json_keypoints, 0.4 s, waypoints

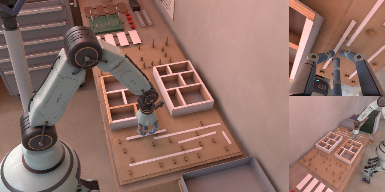R 396 53 61, 0 1 -100, 1 -100 -1, 14, tips 0 -15 147, 13 8 147, -13 8 147. Base. Camera 197 -683 1079, 17 67 -72, 97 -25 0
{"arm": {"points": [396.0, 51.6, 180.7, 396.0, 70.1, 60.9, 396.3, 35.6, 60.5], "thumb": [0.0, -15.2, 146.7], "index": [13.4, 7.6, 146.9], "middle": [-13.1, 7.6, 146.9]}, "base": [0.0, 0.0, 0.000]}

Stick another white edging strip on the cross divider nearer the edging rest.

{"arm": {"points": [395.7, 20.3, 164.6, 395.7, 63.9, 51.5, 395.8, 30.5, 43.8], "thumb": [0.0, -15.7, 146.1], "index": [13.4, 7.4, 146.9], "middle": [-13.0, 7.4, 147.0]}, "base": [0.1, 0.2, 0.000]}
